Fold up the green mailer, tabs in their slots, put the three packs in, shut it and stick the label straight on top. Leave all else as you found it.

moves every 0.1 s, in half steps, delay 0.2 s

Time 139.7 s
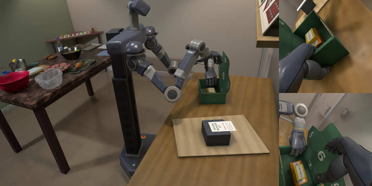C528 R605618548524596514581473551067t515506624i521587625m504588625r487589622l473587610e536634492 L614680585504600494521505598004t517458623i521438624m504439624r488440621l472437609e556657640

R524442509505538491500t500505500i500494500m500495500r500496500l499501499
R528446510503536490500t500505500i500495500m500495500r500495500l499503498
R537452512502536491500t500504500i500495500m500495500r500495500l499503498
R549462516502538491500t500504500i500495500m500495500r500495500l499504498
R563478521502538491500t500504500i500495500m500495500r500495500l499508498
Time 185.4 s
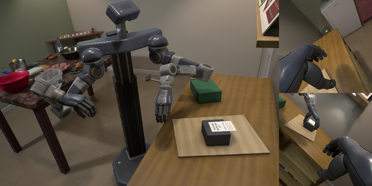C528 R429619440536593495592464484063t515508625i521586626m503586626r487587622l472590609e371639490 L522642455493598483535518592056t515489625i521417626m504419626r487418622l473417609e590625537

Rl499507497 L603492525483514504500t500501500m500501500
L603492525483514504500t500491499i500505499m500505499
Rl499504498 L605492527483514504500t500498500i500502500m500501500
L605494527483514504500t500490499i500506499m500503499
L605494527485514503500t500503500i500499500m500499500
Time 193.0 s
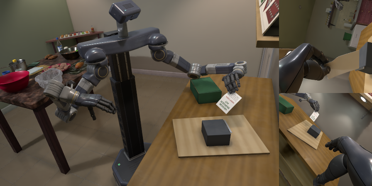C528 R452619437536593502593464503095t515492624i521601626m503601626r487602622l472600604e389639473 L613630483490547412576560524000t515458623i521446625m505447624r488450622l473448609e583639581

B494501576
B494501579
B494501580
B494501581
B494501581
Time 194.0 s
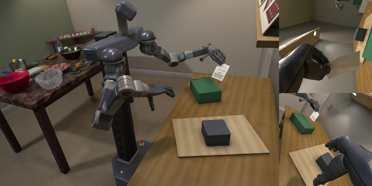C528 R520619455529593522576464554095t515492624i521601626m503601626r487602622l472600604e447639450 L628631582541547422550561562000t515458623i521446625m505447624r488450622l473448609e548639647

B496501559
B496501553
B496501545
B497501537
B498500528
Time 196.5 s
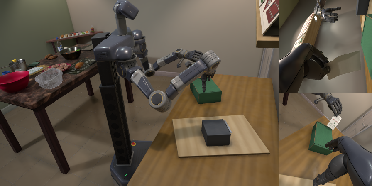C528 R585630503498600505518495598095t515492624i521601626m503601626r487602622l472600604e520617458 L602632584586527456526550583000t515458624i521446625m503449624r488451622l473450609e502664647

R570518550484474507500 L475502404501488483500
R543510533489484504500 L483500442500492490500
L492500481
R497500497
hold
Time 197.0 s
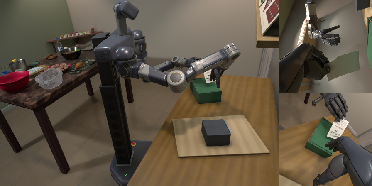C528 R600634513493599493501507600095t515492624i521601626m503601626r487602622l472600604e536606474 L598632565592517464525546585000t515458624i521447625m503449624r488451622l473450609e497668636

R497500500
L499500502
hold
R497498503
R496498502
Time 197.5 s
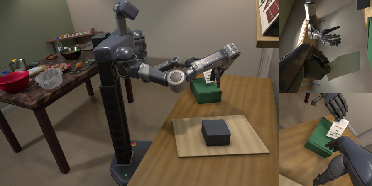C528 R599634512493600493501507600095t515492624i521601626m503601626r487602622l472600604e536606474 L598632565592517464525546585000t515458624i521447625m503449624r488451622l473450609e498668636

hold
hold
hold
L493504502502514501500
L489506504500530503500
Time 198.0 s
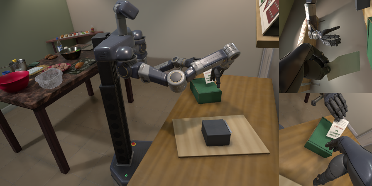C528 R599634512493600493502507600095t515492624i521601626m503601626r487602622l472600604e536606474 L598632565592517464525546585000t515458624i521447625m503449624r488451622l473450609e498668636

L489506507499536504500
L491506505499532504500
L493504502499520502500
hold
L496498499
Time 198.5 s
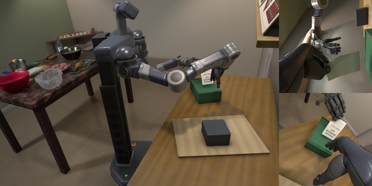C528 R599634513493600493502507600095t515492624i521601626m503601626r487602622l472600604e536606474 L596634566579519442545547576000t515458624i521447625m503449624r488451622l473450609e504665642

hold
hold
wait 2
L497500500
Le504494508
hold
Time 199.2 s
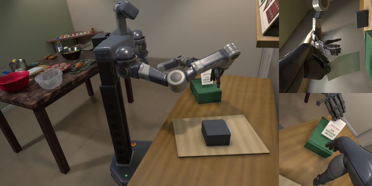C528 R599634512493600493502507600095t515492624i521601626m503601626r487602622l472600604e536606474 L596634565579519441545547576000t515458624i521447625m503449624r488451622l473450609e504665642

hold
hold
L497516497500500503500
L497532497t499490496i499507497
L496534502502500501500
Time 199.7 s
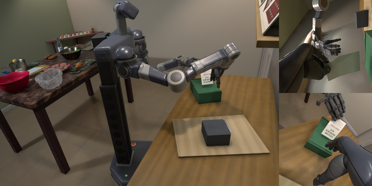C528 R599634512493600493502507600095t515492624i521601626m503601626r487602622l472600604e536606474 L596637565578520441544548576000t515458624i521447625m503449624r488451622l473450609e504665643

L496530507503500500500
L497528513
R496502507 L498526519504500501500
R497522539 L498526519
R494544573 L497526516506500499500
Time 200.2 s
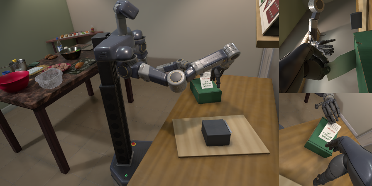C528 R599634513493600493502507600095t515492624i521601626m503601626r487602622l472600604e536606474 L595644568578522442544546577000t515458624i521447625m503449624r488451622l473450609e500667640

R495554589e510532529 L499526517506500499500
R495556589500500500500e512524530 L497526516504500501500
R495560579e509530533 L497526513504500501500
R495562566e506534533 L497526510
R496554543e502528523 L497528510503500500500
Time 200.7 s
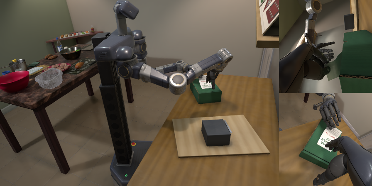C528 R599648534493599493501507600095t515492624i521601626m503601626r487602622l472600604e538615481 L595652572578524443544543579000t515458624i521447625m503449624r488451622l473450609e497668638

R495544522 L498524509503500500500
R496534507 L496514505503500500500
R497526500
R498520499
Rm500502500
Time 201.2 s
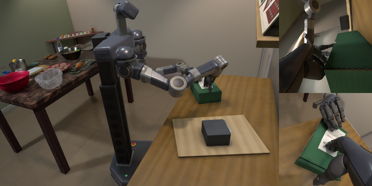C528 R598659541494600494501506600094t515492624i521601626m504600625r487602622l472600604e538620484 L595656574579525443544542579000t515458623i521446625m503449624r488451622l473450609e495668637

Rm500502501
R498514496
Rm500503502 Lt500493498i499506498m501503499
L500500497t500498499i500502499m500501499
L498498496t500501500i500499500m500499500r500499500l500499500
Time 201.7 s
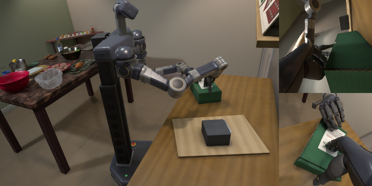C528 R598659541494600496501504600095t515492624i521601626m504601624r487602622l472600604e538621484 L595656574579525443544542579000t515458624i521446625m504449624r488451622l473450609e495668637

Rm499503502 L497498495t500502500i500498500m500498500r500497500l500497500
Rm499504502 L497496495t500503500i500496500m500497500r500496500l500496500
L497496495t500504500i500495500m500495500r500495500l500495500
L498496496t500510500i500492500m500490501r500490500l499487500
Rm499504501 L497496497t501511500m500491501r500492499l500488500
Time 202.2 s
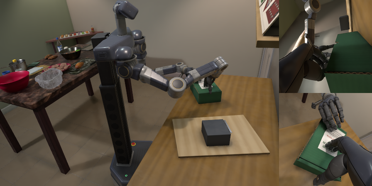C528 R598659541494600496502504600095t515492624i521601626m504601625r487602622l472600604e537621484 L594656572578525443544541580005t514463624i521441625m503444624r488447622l473445609e495668637

L498496499t501511500r500491500
Rm499504501 L500496503t500509501m500497501r500494500l500496500
L499496507
Rm499505501 L500494516e503496513
L501494521500500500500t497503501
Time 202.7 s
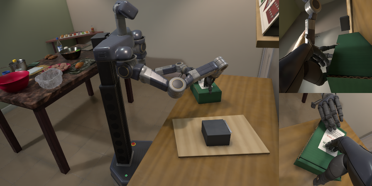C528 R598659541494600496502504600095t515492624i521601626m504601625r487602622l472600604e537621484 L594655572578525443544542579022t518473624i521436625m504436625r488436621l472434609e495668637

Rm499501501 L500494526t497501500
Rm499500501 L497494526t499497500
Rm499500501 L497494529500498503500t500495500
Rm500499501 L499496533501496508500
L498496537502492520500
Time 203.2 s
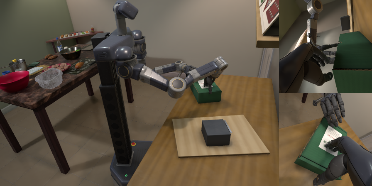C528 R598659541494600497502504600096t515492624i521601626m504605625r487602622l472600604e537621484 L594654579578526444543542580023t515473625i521436625m504436626r488435621l472433609e494668639

Rm500498501 L500496541503486528500
L499496546502484533500
Rm500498501 L499494548501484534500
Rm500497501 L498494550503482534500e497488529
L499496548503482534500e499486536
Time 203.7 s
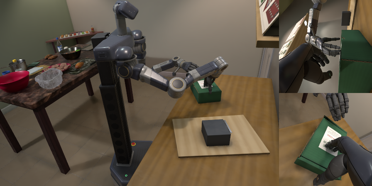C528 R599659541494600496502504600096t515492624i521601626m504604625r487602622l472600604e537621484 L593653592575549455519549585020t515471625i521436625m504436626r488435621l472433609e492667641

L500500544502484533500
Rm500496502 L504510537502486530500
L515532520500492518500
L523556503
Rm500496502 L523564491
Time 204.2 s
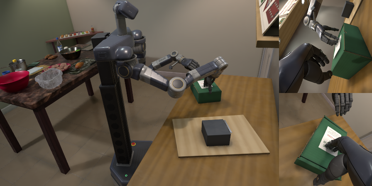C528 R598659541494600496502504600096t515492624i521601626m504603625r487602622l472600604e537621484 L594657602566566464498550587020t515471625i521436625m504436626r488435621l472433609e493664648

L514558486
Rm500495502 L506534489
L501512496
Rm500495503
hold
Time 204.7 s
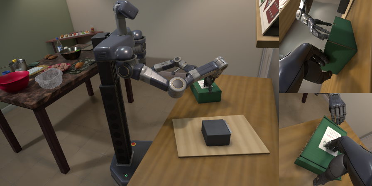C528 R599659541494600496501504600096t515492624i521601626m504603625r487602622l472600604e537621484 L598669600566566464498550587020t515471625i521436625m504436626r488435621l472433609e493666644

Rm500495502
Rm500495502
L500498497
Li501499501
hold
Rm500494501 L501500498
hold
L500500497i500498500
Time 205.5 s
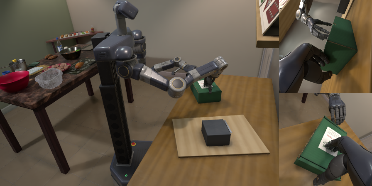C528 R599659542494600497501503600095t515492624i521601626m504602625r487602622l472600604e537621484 L598669600566566464498550587020t515471625i521436626m504436626r488435621l472433609e494666644

R496514502m501494501 L501500498
R495512516492502504500 L507500498500502500500
R493510528492504504500 L508498499e515490520
R494510529m501501502 L506498499500502500500
R493510531m501508502
